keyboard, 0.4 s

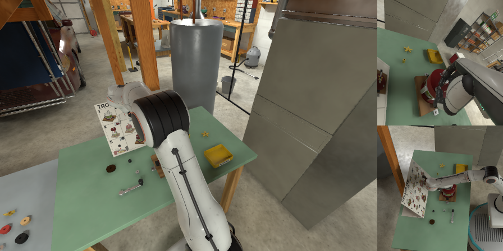R -142 582 586, 3 100 2, 98 -3 -21, 1, tips 24 50 155, 26 81 157, 9 64 90, -14 59 80, -31 59 72. Base. Camera 722, 0 63 77, 100 0 0

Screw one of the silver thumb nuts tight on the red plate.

> a4 i1 e49 j1 x1 ring 0 1 -1
